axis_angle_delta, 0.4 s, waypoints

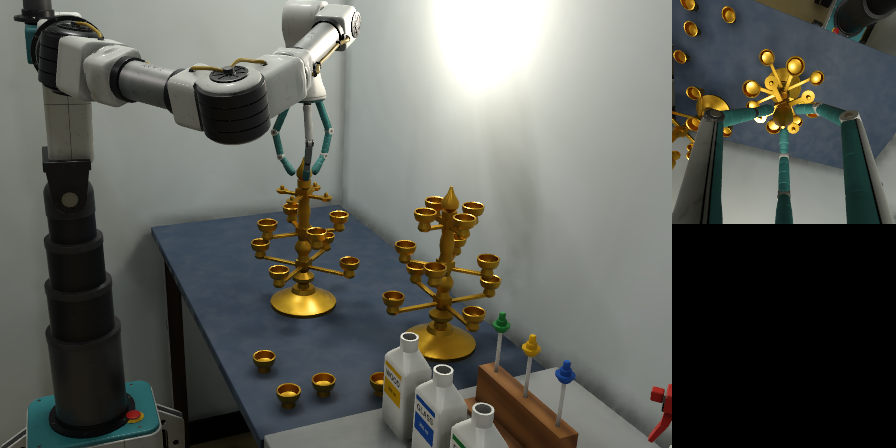R 447 -250 293, 0 0 -100, 18 98 0, 38, tips 0 -25 199, 22 13 199, -22 13 199. Base. Camera -6 -1597 719, 34 87 -35, 93 -35 2

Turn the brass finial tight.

position: 0.0 0.0 0.0; rotation: 0.00 0.00 1.00 60.1; gripper: 3.9; thumb: 0.0 -0.1 0.0; index: 0.0 0.0 0.0; middle: 0.0 0.0 0.0
base: 0.0 0.0 0.0
